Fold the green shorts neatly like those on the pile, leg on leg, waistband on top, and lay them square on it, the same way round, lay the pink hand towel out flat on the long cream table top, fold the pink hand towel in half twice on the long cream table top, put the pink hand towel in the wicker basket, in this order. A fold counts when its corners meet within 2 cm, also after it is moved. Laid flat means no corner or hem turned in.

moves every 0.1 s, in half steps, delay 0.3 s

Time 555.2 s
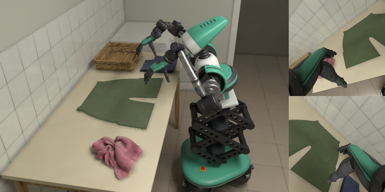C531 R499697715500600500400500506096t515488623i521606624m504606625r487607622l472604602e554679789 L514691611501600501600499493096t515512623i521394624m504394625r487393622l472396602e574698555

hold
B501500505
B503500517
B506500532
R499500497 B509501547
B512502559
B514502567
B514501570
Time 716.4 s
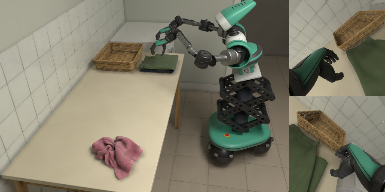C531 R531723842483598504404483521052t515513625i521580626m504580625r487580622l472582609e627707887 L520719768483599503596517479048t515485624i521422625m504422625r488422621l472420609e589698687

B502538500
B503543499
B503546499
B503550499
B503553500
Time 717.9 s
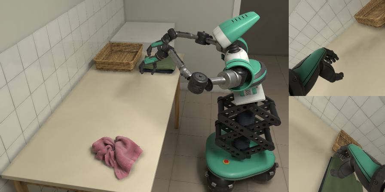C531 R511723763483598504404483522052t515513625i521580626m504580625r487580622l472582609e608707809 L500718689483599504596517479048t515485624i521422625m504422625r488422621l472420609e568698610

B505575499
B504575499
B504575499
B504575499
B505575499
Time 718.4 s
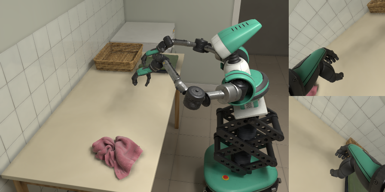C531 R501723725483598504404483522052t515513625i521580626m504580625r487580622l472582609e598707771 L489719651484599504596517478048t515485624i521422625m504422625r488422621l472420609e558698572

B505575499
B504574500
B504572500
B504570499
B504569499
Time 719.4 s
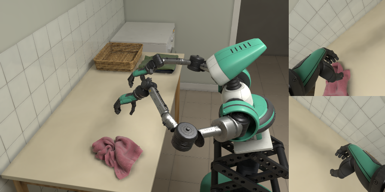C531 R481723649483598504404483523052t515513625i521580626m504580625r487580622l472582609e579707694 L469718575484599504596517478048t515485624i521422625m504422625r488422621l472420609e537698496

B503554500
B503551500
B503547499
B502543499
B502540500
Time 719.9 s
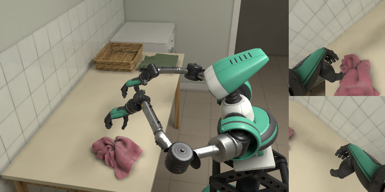C531 R473723619483598504404483523052t515513625i521580626m504580625r487580622l472582609e570707664 L461718545484599504596517478048t515485624i521422625m504422625r488422621l472420609e528698465

B502536500
B502532499
B502528499
B502523500
B501519500
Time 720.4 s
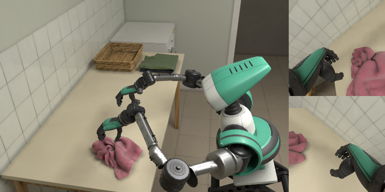C531 R467723598483598505404483523052t515513625i521580626m504580625r487580622l472582609e565707641 L455718524484599504596517477048t515485624i521422625m504422625r488422621l472420609e522698443

B501514500
B500510500
B500505500
hold
hold
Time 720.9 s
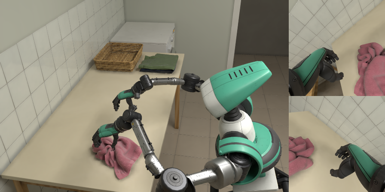C531 R464723588483598505404483523052t515513625i521580626m504580625r487580622l472582609e561707629 L452719514484599504596517477048t515485624i521422625m504422625r488422621l472420609e518698431

hold
hold
hold
L503502499500496500500t500495500i500505500m500505500r500505500l500505500
L503504497501492498500
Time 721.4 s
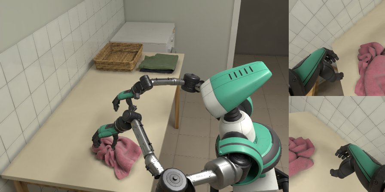C531 R464723588483598504404483523052t515513625i521580626m504580625r487580622l472582609e561707629 L452719514484599504596517477048t515485624i521422625m504422625r488422621l472420609e518698430

L505508493501486498500t500495500i500505500m500505500r500505500l500505500
L505512491501480498500t500499500i500501500m501500500r500503500
L508516490501476496500t500490498i500505499m500502499
L508518490502472494500t500499500i500502500m500501500
L511518489502470494500t500493499i500504500m500502500
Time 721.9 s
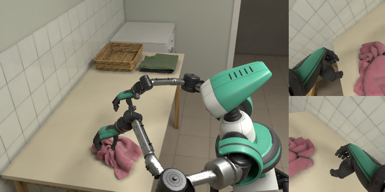C531 R464723588483598504404483523052t515513625i521580626m504580625r487580622l472582609e561707629 L453720513484599503598516485037t515480624i521427625m504428625r488427621l472425609e518698431

L511518489501470496500t501484496i500509498m500505499
L509518488500470496500t500502500i500499500m500501500
L508520490500470494500m500499501
L508518490502470494500e494496515
L508518490501470496500
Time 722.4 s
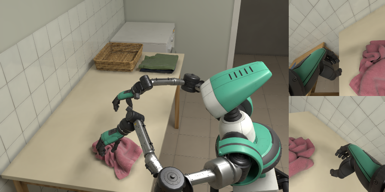C531 R464723588483598504404483523052t515513625i521580626m504580625r487580622l472582609e561707629 L455725510488599501599512512019t516467622i521435624m504431624r488428621l472426609e517698433

L508516490501472496500t500501501
L507518492502472494500
L507516492502470494500
L507516494500470494500
L508516495500470494500e494490521
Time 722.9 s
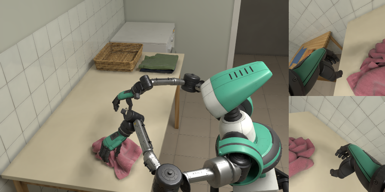C531 R464723588483598504404483523052t515513625i521580626m504580625r487580622l472582609e561707629 L457730507492600500592507539033t515477624i521429625m504429626r488428621l472426609e515699437

L508516496501470496500e497478518
L506514496501470496500e497478518
L508516496502470494500e497482520
L508518496501470496500e497486520
L509520499501472498500e499482521
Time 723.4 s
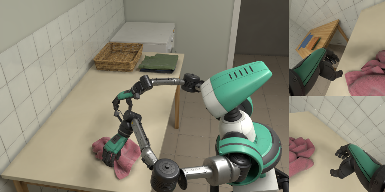C531 R464723588483598504404483523052t515513625i521580626m504580625r487580622l472582609e561707629 L459735505497600500578503563033t515477625i521429625m504429626r488428621l472426609e514697442

L511526498499472497500e499486521
L513526499500470500500e496492522
L511530498500470500500e496494522
L509530499498470499500e498492523
L509524499500470500500e499486525
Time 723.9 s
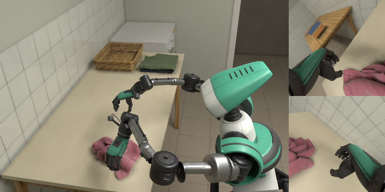C531 R464722588483598504404483523052t515513625i521580626m504580625r487580622l472582609e561707629 L461741504500600500557500582033t515477625i521429625m504429626r488428621l472426609e513693447

L512524502500472500500e500488523
L508520501500474500500e500488523
L506518502500478500500e498494523
L503510503500484500500e502488518
L502508501500490500500e501490513
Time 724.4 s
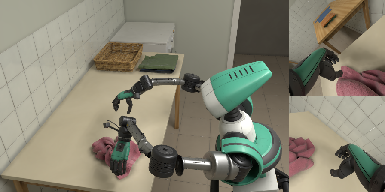C531 R465723588483598504404483523052t515513625i521580626m504580625r487580622l472582609e561707629 L464748504500600499532501595033t515477625i521429625m504429626r488428621l472426609e513691454

L503502499500494500500
hold
hold
hold
L500502500
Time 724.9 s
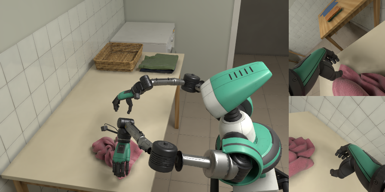C531 R465723588483598504404483523052t515513625i521580626m504580625r487580622l472582609e561707629 L465751505500600499521501598033t515477625i521429625m504429626r488428621l472426609e513689458

L502504501e500496504
L502508501e502490505
L502510501500502500500e502490505
L504516501e500496504
L504514501e499502502
L504514501
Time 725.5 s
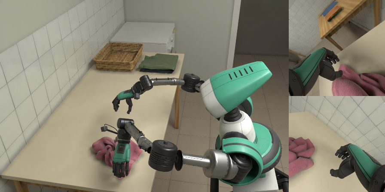C531 R464723588483598504404483523052t515513625i521580626m504580625r487580622l472582609e561707629 L465752505499600499521501598033t515477625i521429625m504429626r488428621l472426609e513688458

L502512501
L502510501
L500506500
hold
hold
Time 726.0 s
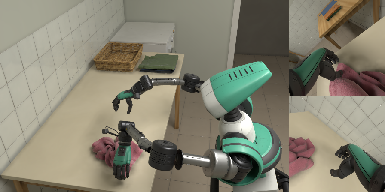C531 R464723588483598504404483523052t515513625i521580626m504580625r487580622l472582609e561707629 L465756505500600499521501598033t515477625i521429625m504429626r488428621l472426609e513688459

hold
L502500501
hold
L500504500
L501506498
L501506498
L500506500
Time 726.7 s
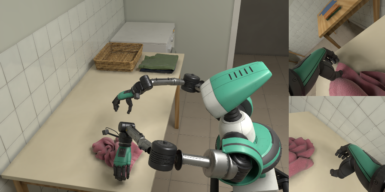C531 R464723588483598504404483523052t515513625i521580626m504580625r487580622l472582609e561707629 L465757505500600499521501598033t515477625i521429625m504429626r488428621l472426609e513689459

L500506500
L502506501
Lt500501500
L500506500
hold
